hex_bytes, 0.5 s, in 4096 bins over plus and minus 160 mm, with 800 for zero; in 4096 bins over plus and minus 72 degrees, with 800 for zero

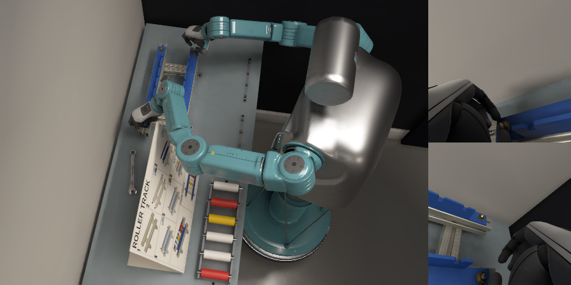R -15 1467 1079, 0 100 0, -76 0 65, 8, tips 17 30 106, 18 64 108, 7 43 74. L -189 1505 763, 0 100 0, 94 0 34, 9, tips 18 -30 106, 18 -64 108, 6 -44 74. Base. Camera 2365, 4 91 42, 100 -4 0

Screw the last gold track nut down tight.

800800800800800800EAB8008008008008008008008008007FC80061D800800800E77800800800800800800800800800800800800
